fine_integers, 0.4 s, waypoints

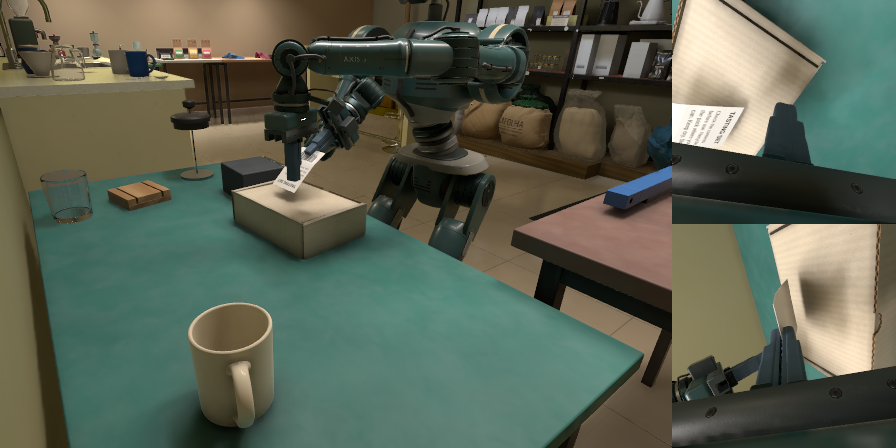R 488 23 166, 84 -3 -54, -54 1 -84, 0. L 605 104 156, 0 1 -100, 95 32 0, 0. Base. Camera 1094 720 397, -64 -65 -40, -72 70 2
48783,2294,16552,-15976,16427,-9034,21,60483,10395,15596,-18327,-25459,-52,0,0,0,0

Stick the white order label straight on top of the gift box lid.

49465,3861,16752,-16294,16598,-8574,0,60508,10301,15518,-18327,-25458,-44,77,50,15,5
